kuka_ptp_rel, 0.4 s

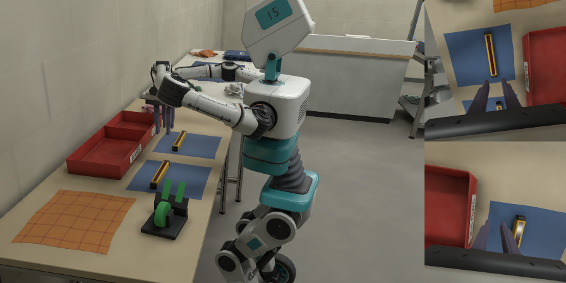R joints 97 10 -107 47 106 -83 -71, 613 -124 59, 0 0 -100, -96 -27 0, 28. L joints 121 40 -109 100 113 -88 -19, 452 187 177, 0 0 -100, 96 27 0, 33. Torso joints 293. Base. Camera -272 1360 770, 36 -84 -42, -91 -41 5

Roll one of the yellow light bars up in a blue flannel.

R: PTP_REL {A1 -0.05, A2 -0.12, A3 0.03, A4 0.11, A5 -0.12, A6 0.07, A7 0.24}
L: PTP_REL {A1 -6.61, A2 -12.59, A3 -0.79, A4 -11.86, A5 -1.40, A6 4.70, A7 0.13}
